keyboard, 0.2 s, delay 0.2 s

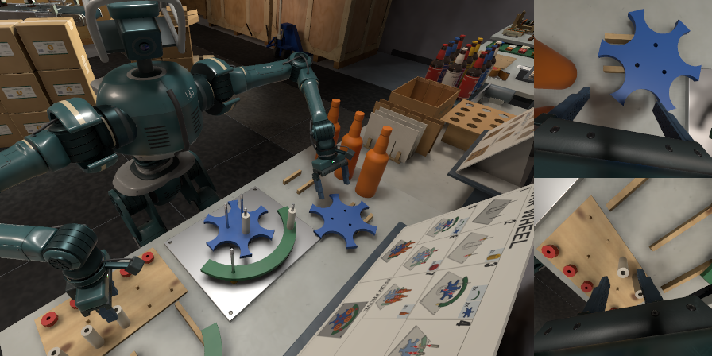R -317 619 285, 0 100 0, 37 0 -93, 48. L 257 661 721, 29 91 -30, -82 7 -56, 110. Base. Camera 724, 2 65 76, 100 -3 0

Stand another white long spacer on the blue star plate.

R> f19
